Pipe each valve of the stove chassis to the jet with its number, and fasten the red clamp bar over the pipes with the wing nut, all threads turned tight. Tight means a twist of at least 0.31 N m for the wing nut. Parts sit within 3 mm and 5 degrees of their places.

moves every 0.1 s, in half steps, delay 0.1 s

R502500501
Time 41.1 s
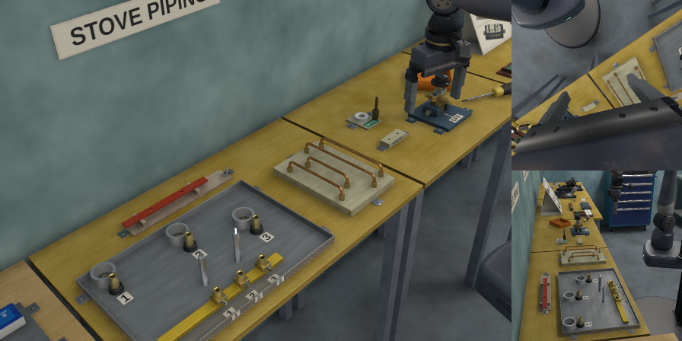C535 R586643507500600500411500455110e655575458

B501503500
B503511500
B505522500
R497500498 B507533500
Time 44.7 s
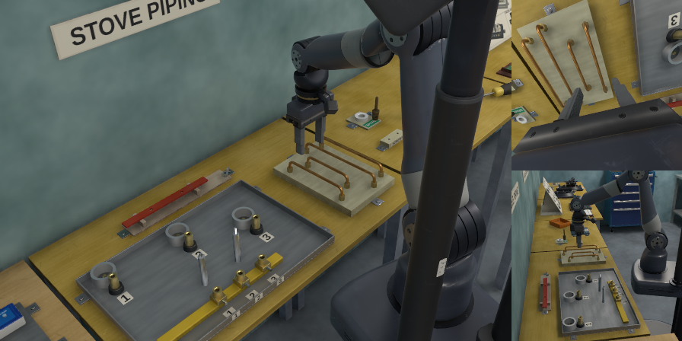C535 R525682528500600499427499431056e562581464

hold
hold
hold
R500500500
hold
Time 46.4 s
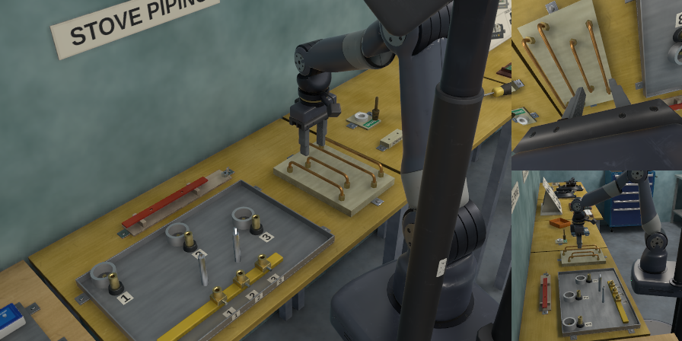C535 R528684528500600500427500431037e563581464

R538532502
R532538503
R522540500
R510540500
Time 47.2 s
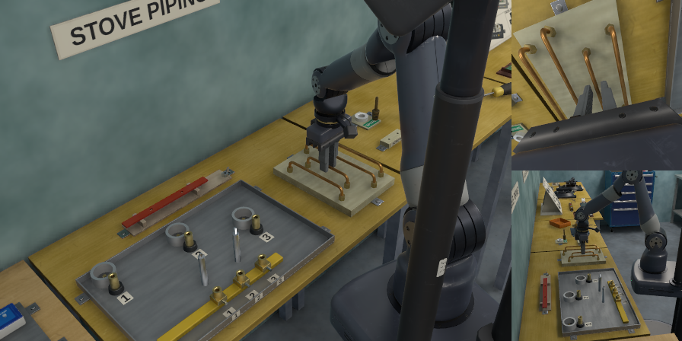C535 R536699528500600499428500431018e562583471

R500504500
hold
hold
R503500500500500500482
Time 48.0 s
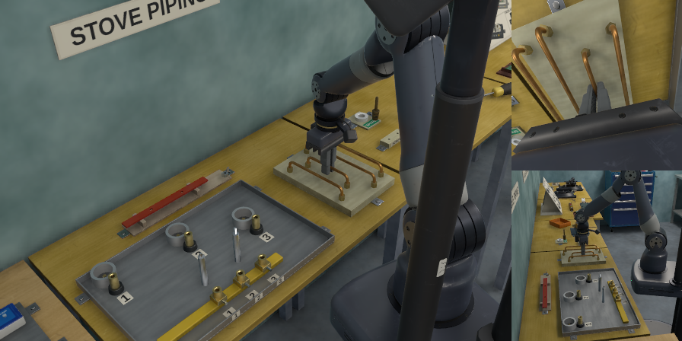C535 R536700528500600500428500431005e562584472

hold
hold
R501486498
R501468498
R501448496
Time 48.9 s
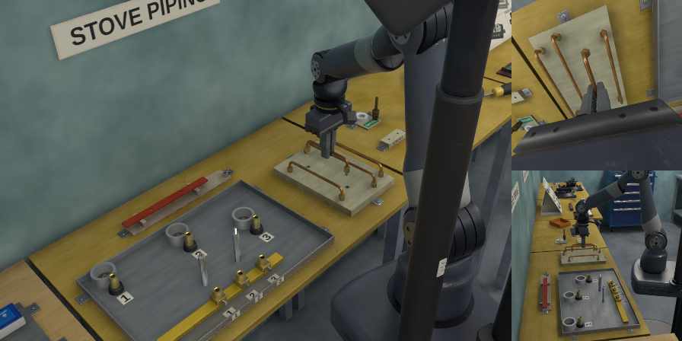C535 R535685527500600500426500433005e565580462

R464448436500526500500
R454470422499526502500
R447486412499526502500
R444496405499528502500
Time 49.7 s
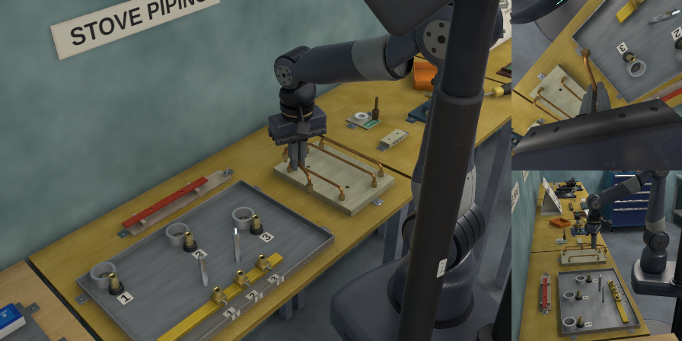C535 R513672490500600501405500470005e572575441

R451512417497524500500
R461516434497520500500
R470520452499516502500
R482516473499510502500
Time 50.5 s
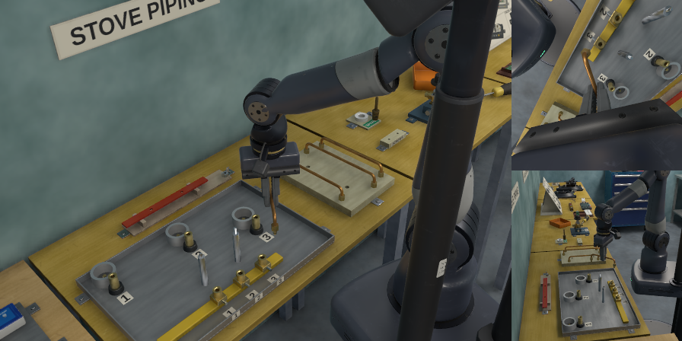C535 R501677471500600500401500489005e568576441

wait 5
R498504499
R492512497
R483524496501500498500
R478534497
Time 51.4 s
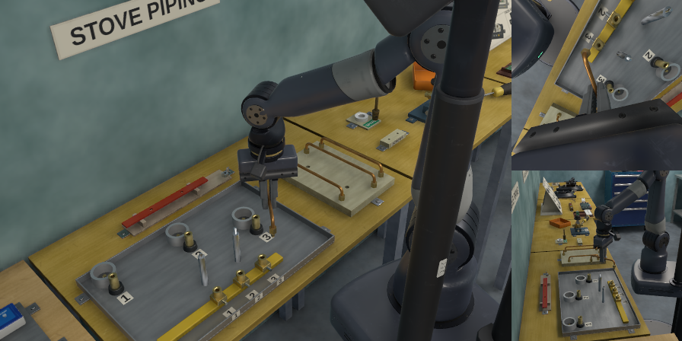C535 R499680470501600500401501489005e565576442

R476538496
R481538496500500500500
R488532496
R494526498
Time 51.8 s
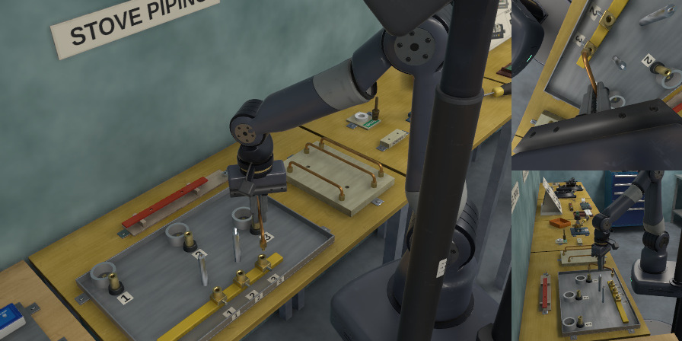C535 R494688469501600500401501489005e557578445

R500522500500500500500
R502520501
R502516501
R502514501
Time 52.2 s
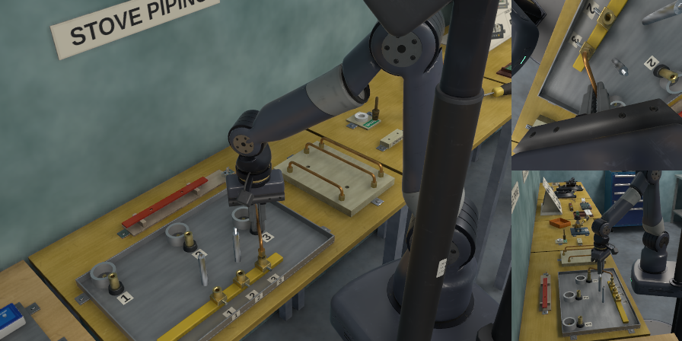C535 R494693469502600500401502489005e554579446

R502510501
R502506501
hold
hold
R503502500500500500513
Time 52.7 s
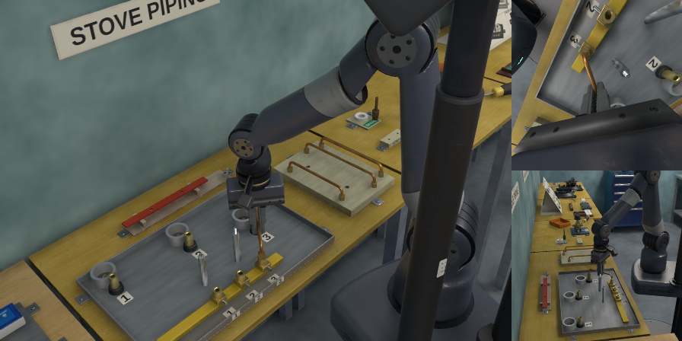C535 R494694469502600500401502489005e553579446

R503500500
hold
hold
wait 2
R505476506500498500500
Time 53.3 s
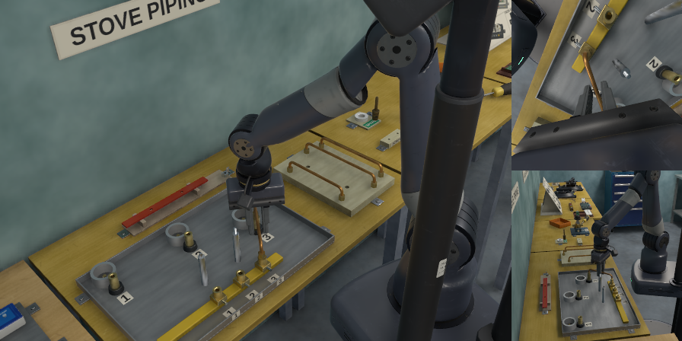C535 R494694469502600500401502489018e553579446

R511452515500494500516
R522446532500488503500
R533452550500482503500
R548466568500476500500
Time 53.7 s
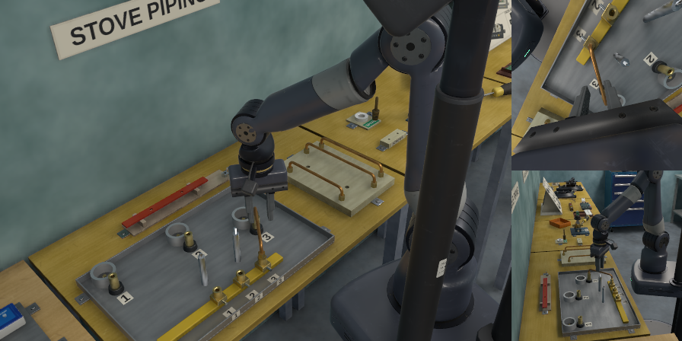C535 R496687473501600500401501484033e559577445

R558480582500470500500
R561492591500468500500
R562498592500468500500
R562502592501466498500
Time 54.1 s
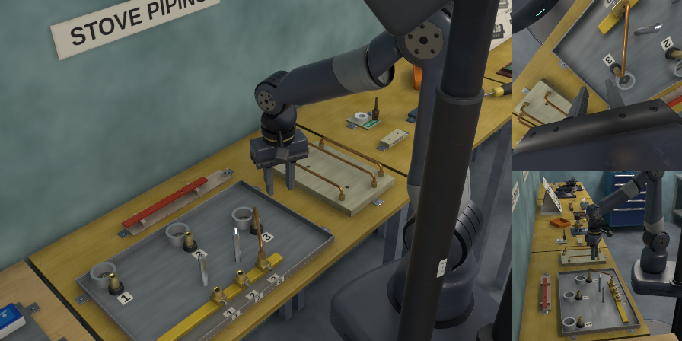C535 R507681490500600500407500464034e565577447

R562504592501466498500
R559510590501468498500
R555516582503470500500
R543520564503476500500
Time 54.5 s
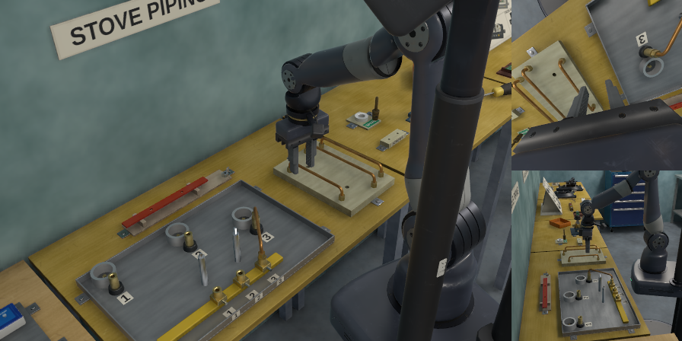C535 R522683512500600499420499440034e565578455

R531520546501482498500
R518516527501488498500
R509510511
hold
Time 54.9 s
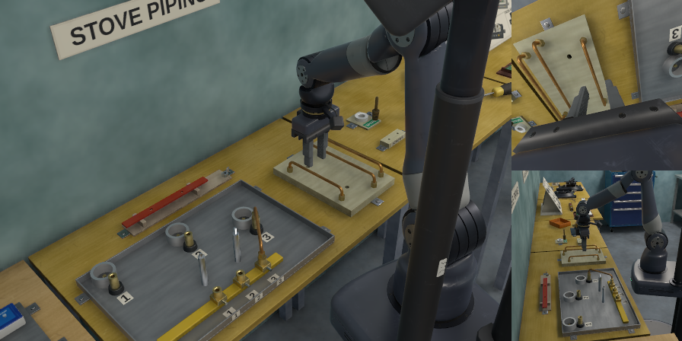C535 R528687520500600500428500431034e564579460

R500500500500500500500
R500500500
hold
hold
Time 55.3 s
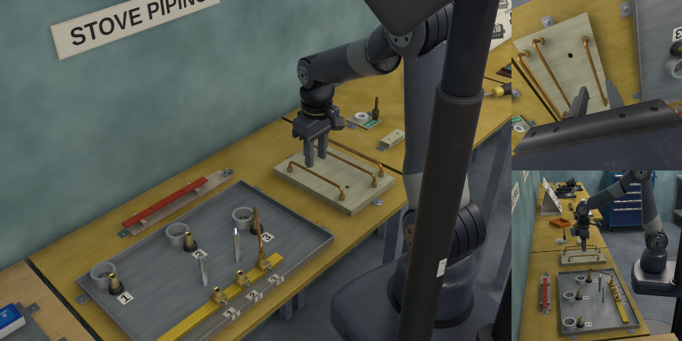C535 R528687521500600500428500431034e563579461

R501508498500500500484
R501518498
R500530500
R500540500
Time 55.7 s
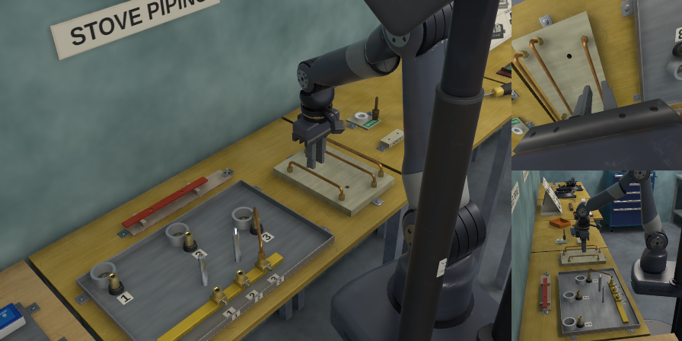C535 R528691521500600500428500431018e562580463

R500542500
R500538500
R500526500
R500514500
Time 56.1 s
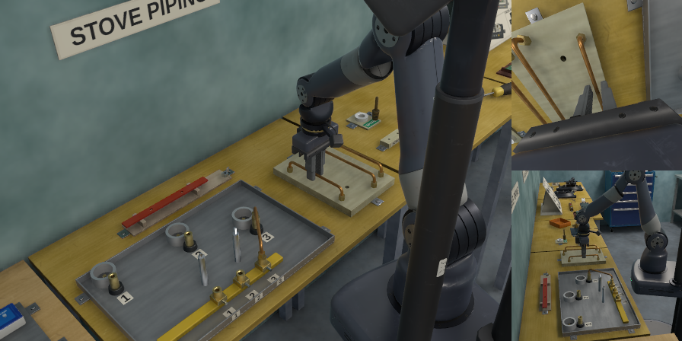C535 R527699521500600500428500431018e559582467

hold
R503502500
R503500500500500500482
hold
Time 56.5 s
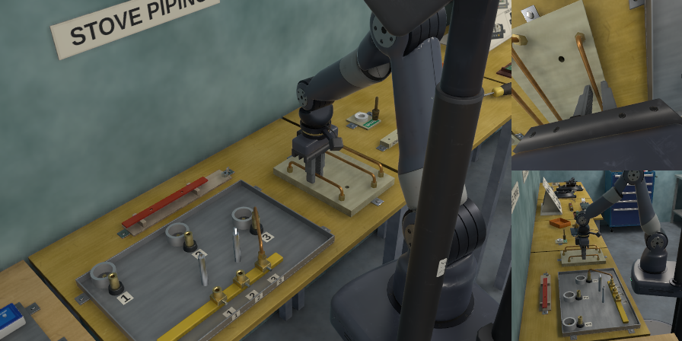C535 R528700521500600500428500431018e559582468

hold
hold
hold
hold
R501486498
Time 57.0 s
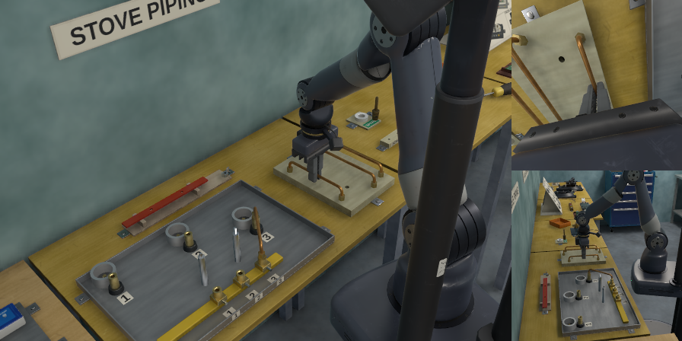C535 R528700521500600500428500431005e559582468

R501470498
R500450497
R496434495
R489422485
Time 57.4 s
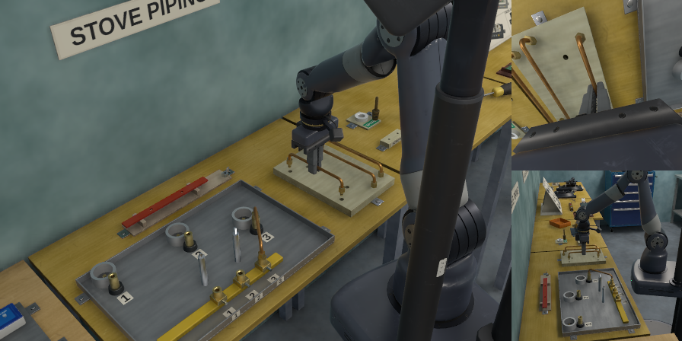C535 R527692520500600500428500431005e561581464

R478420472
R464434458
R451450444
R440472432
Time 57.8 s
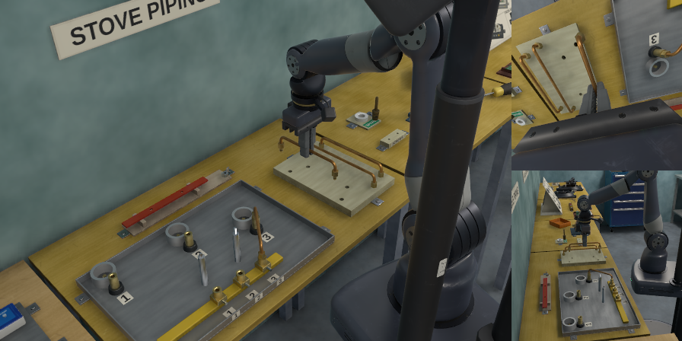C535 R519675511501600500428501431005e566577452

R432488426499500502500
R430496422
R430498419
R427500420
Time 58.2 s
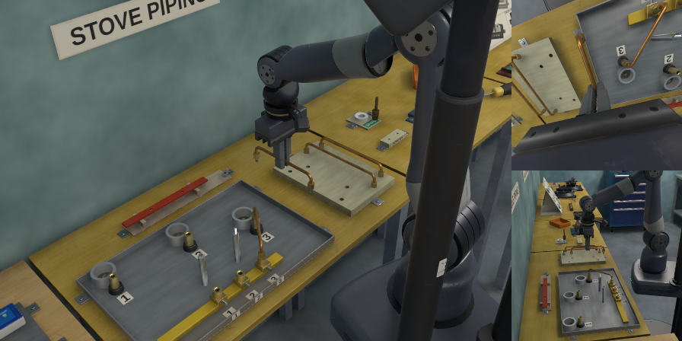C535 R506674497501600500428501431005e565577448

R428502421
R428502421
R428502421
R431506425
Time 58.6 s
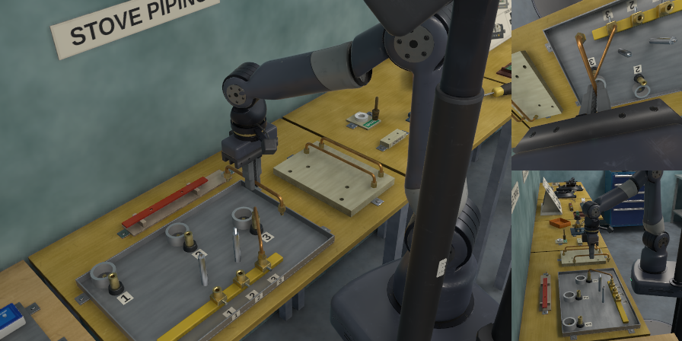C535 R490674479501600500428501431005e560577446

R436512431
R450518446
R464518460
R480512479
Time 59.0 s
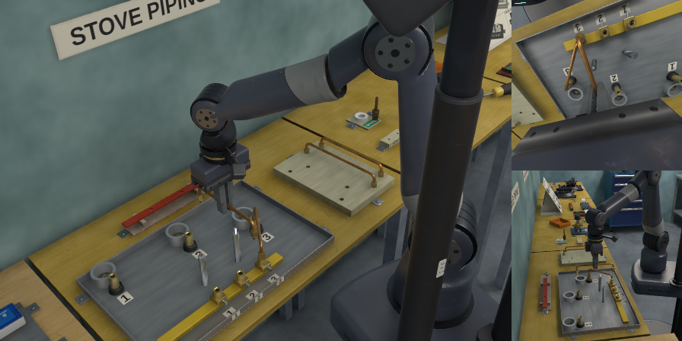C535 R477677465501600500428501431005e551579445

R491506491
R498502499
hold
hold
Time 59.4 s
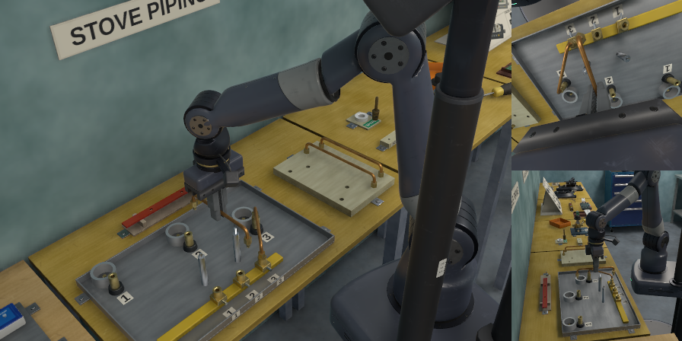C535 R475679463500600500428500431005e548580444

hold
hold
hold
R504498501
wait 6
R500506497
R493514493
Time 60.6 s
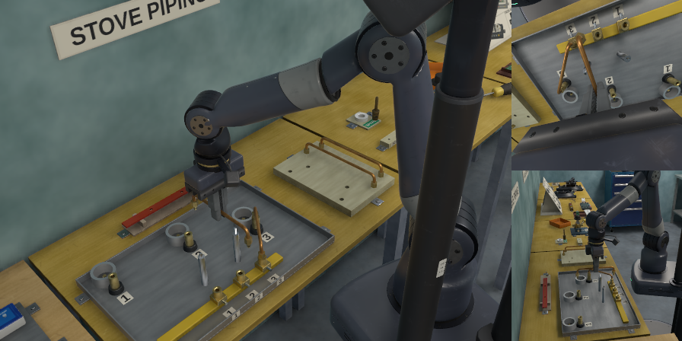C535 R475679463500600500428500431005e548580444

R488526486
R484534481499500502500
R484538481
R488538486
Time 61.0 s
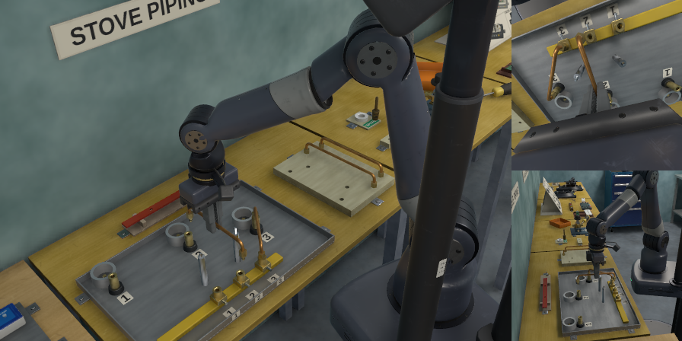C535 R472685460500600500428500431005e544582444

R495532494
R500524497
R501520498
R502518501
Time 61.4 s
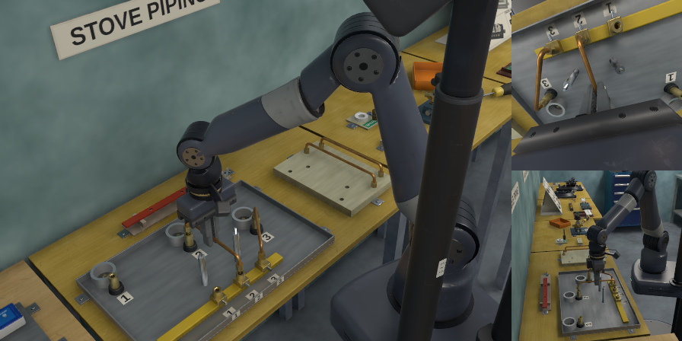C535 R470693458500600500428500431005e539584445

R502512501
R502506501
hold
hold
R502502501500500500513
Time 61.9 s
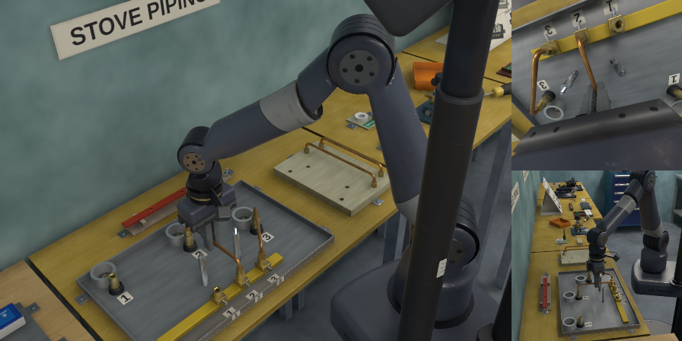C535 R470694459500600499428500430005e538585445

R502500501
hold
hold
R503498500
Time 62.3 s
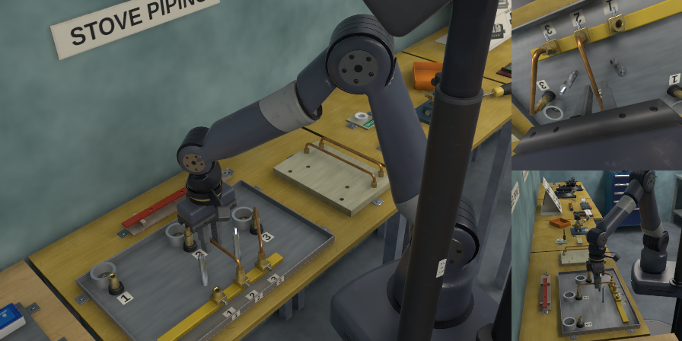C535 R470694459500600499428500430018e538585445

hold
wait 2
R507476505
R514452512500500500516
R526442526
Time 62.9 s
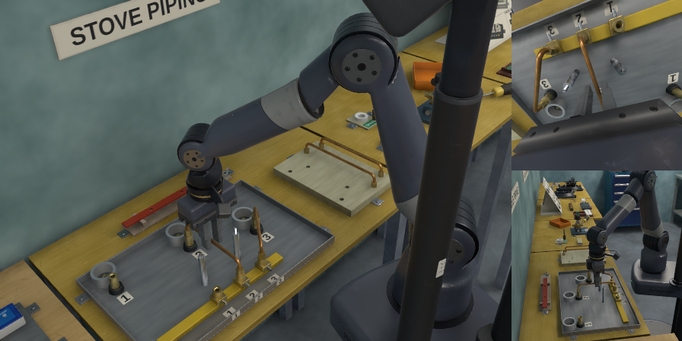C535 R471689460500600499428500430024e541583445

R539448539
R553462554502500501500
R565478567
R574490576
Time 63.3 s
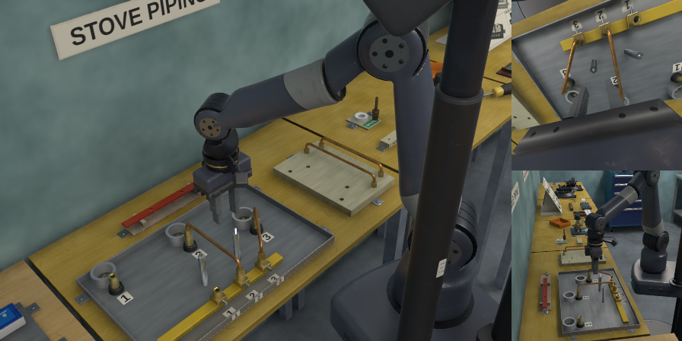C535 R482681471499600500428499430034e552579446

R574498576
R576500577
R574500579501500498500
R576500580
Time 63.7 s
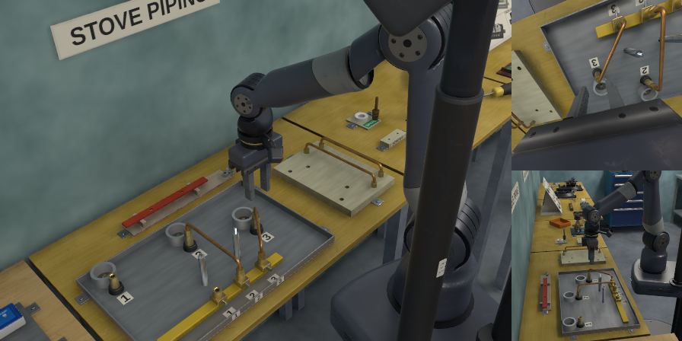C535 R498681488499600500428499431034e560578448

R576500577
R574498579
R576500580
R574500579
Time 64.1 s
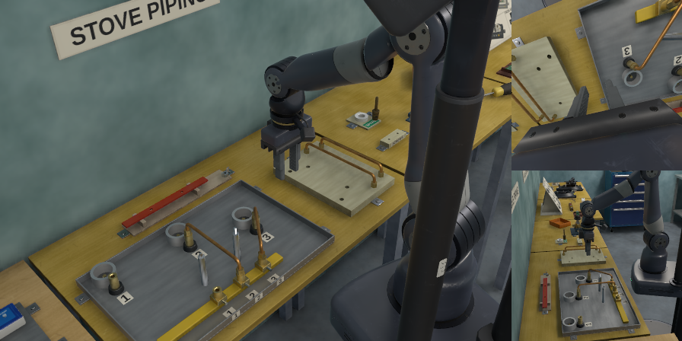C535 R514680505499600500428499431034e564577452

R574500579
R574500579
R576500580
R573500578
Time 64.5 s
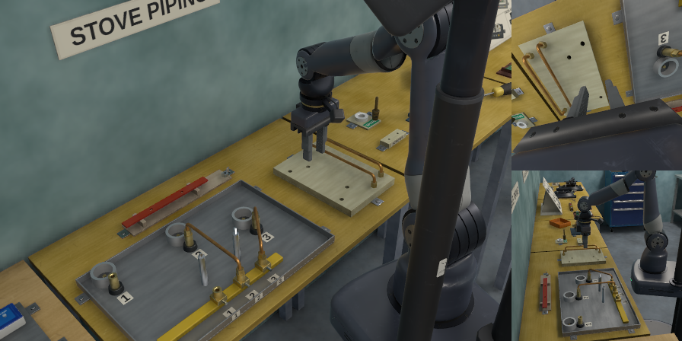C535 R531681522499600500428499431034e566578458

R567500571
R555500558
R541500543
R525500527
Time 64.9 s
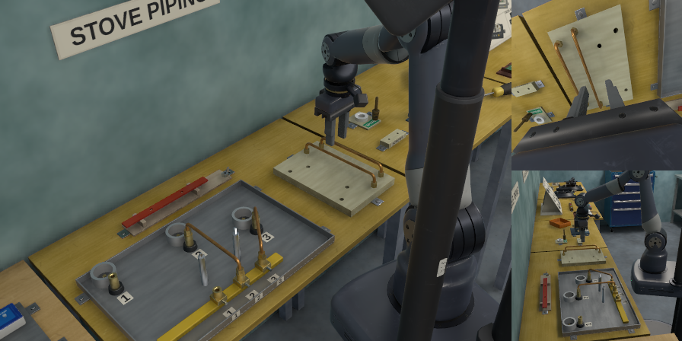C535 R543681535499600500428499431034e568580465

R511498512
hold
R502500501
hold
hold
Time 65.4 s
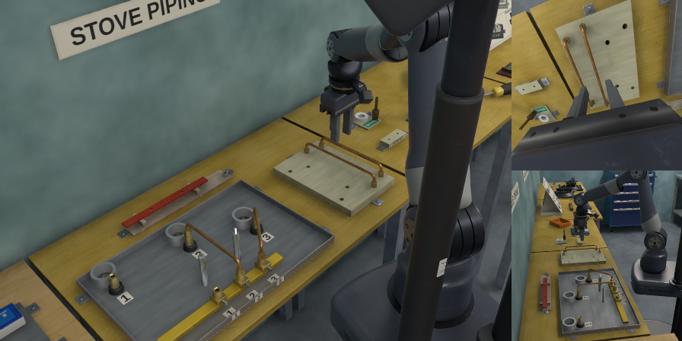C535 R544681537499600500428500430034e568580466

hold
hold
hold
R500500497
R498500496
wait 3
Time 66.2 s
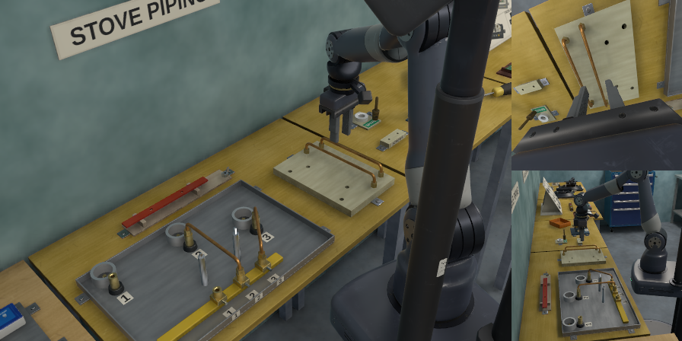C535 R544681536499600500428500431034e568580466

R503506500500500500484
R501516498
R500532500
R498546499
R498554499
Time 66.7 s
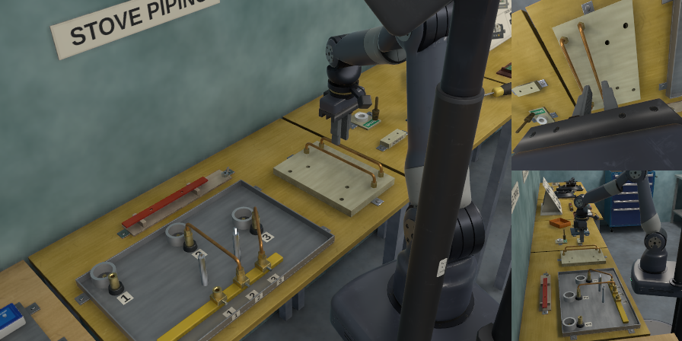C535 R544686536500600500428500431018e567582469

R500556500
R501546498
R501534498
R501522498
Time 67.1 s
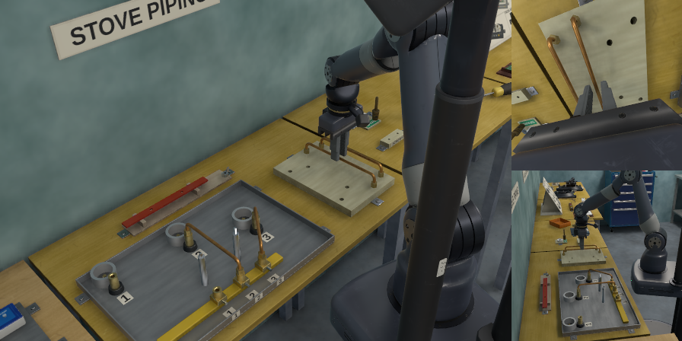C535 R544696536500600500428500431018e565584473

R500514500
hold
hold
R501498498500500500482
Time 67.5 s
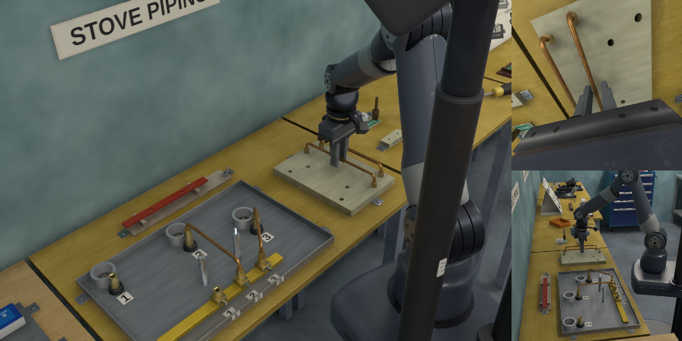C535 R543700536500600500428500431018e564585476

hold
hold
hold
hold
